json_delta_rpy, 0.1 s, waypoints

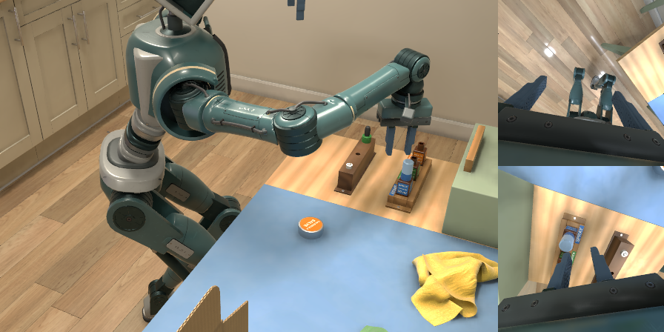R 512 -350 940, 0 0 -100, -100 10 0, 33. L 377 177 1101, 0 0 -100, 0 -100 0, 110. Base. Camera -10 -1495 1687, 12 83 -55, 99 -15 0

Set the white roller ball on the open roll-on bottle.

{"right": {"position": {"x": -25.0, "y": 17.5, "z": 6.6}, "rotation": {"roll": 0.0, "pitch": 0.0, "yaw": 27.0}, "grip": 0.33}, "left": {"position": {"x": 0.1, "y": 0.0, "z": -0.1}}, "base": {"forward": 0.7, "left": 0.3, "turn_left": 0.0}}
